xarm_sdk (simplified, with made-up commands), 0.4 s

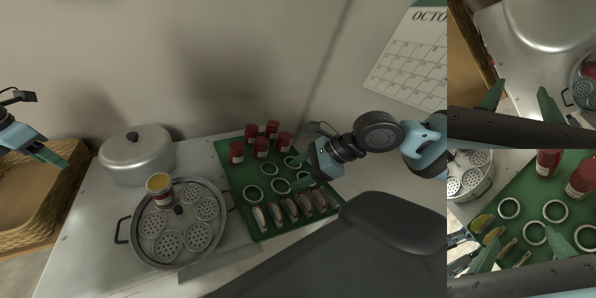R 356 -346 127, 34 39 -86, 74 -67 -1, 80. L 606 255 205, 13 -11 -99, -67 -74 -1, 58. Base. Camera 178 -34 494, 67 -30 -68, -41 -91 0
right.set_servo_cartesian([356.1, -346.3, 126.9, -179.5, -30.9, 47.8])
right.set_gripper_position(617)
left.set_servo_cartesian([605.6, 254.8, 204.5, -179.4, -9.8, -42.4])
left.set_gripper_position(448)
base.move(0.0, 0.0, 0.0)

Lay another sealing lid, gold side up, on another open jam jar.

right.set_servo_cartesian([311.1, -414.9, 115.8, -180.2, -36.5, 69.0])
left.set_servo_cartesian([605.6, 254.5, 205.1, -179.4, -9.8, -42.4])
base.move(0.0, 0.1, 0.0)
